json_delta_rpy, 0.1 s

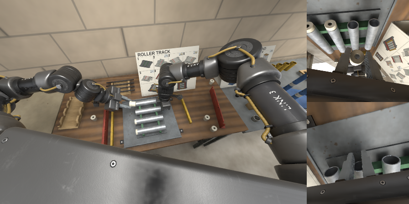R 469 15 49, 0 0 -100, -93 -36 0, 16. L 401 203 159, 29 -57 -77, 96 16 24, 31. Base. Head 10 57. Camera 119 13 662, 53 10 -84, 18 -98 0

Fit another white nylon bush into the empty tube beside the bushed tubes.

{"left": {"position": {"x": -4.1, "y": 7.0, "z": -17.5}, "rotation": {"roll": -1.3, "pitch": 2.7, "yaw": 2.2}, "grip": 0.00}}
